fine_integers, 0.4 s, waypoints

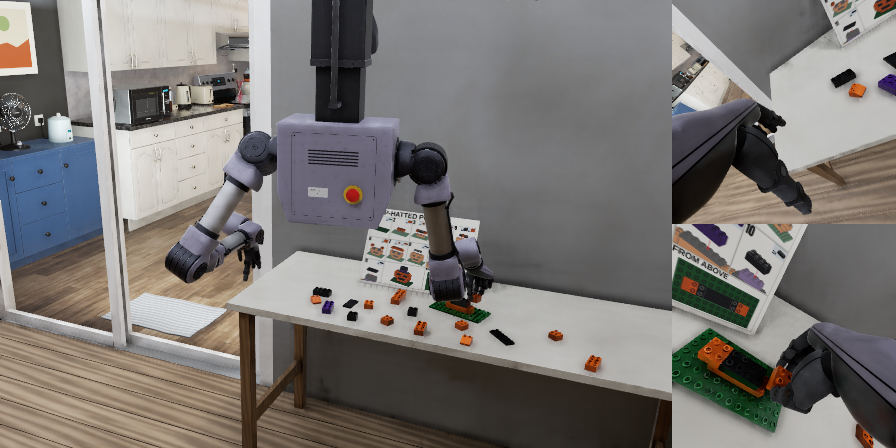R 475 -400 75, 0 0 -100, 86 -50 0, 25, tips 15 26 124, 22 66 126, 5 67 125, -12 43 56, -28 40 51. L 330 350 147, 0 0 -100, -100 0 0, 96, tips 15 12 123, 26 -105 124, 5 -106 125, -16 -106 122, -40 -102 103. Base. Camera -1531 -265 929, 94 17 -30, 18 -98 2
47502,-39972,7485,-27199,-15631,-1,2541,1485,2597,12391,2218,6624,12552,500,6651,12497,-1182,4332,5555,-2777,4024,5060,33007,35005,14744,-22215,22188,15,9600,1502,1199,12308,2592,-10543,12443,500,-10621,12530,-1612,-10639,12166,-3973,-10205,10317,0,0,0

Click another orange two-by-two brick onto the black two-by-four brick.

47653,-39689,7248,-27157,-15646,-45,1046,1893,5948,11074,2020,4746,11934,500,4978,11804,-1163,4343,5557,-2736,3952,5117,33002,34954,14790,-22221,22194,8,9600,1500,1194,12310,2592,-10540,12445,500,-10616,12531,-1612,-10642,12165,-3972,-10202,10318,-8,-67,-2
